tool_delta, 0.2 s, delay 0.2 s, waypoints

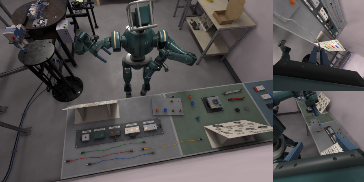R -195 738 690, 76 57 -30, -13 -32 -94, 110. L 115 856 605, -47 80 -38, -68 -60 -42, 12. Base. Camera 2099, 2 88 48, 100 -3 0

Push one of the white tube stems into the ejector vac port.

R499499500500500500500 L527504408504516547488
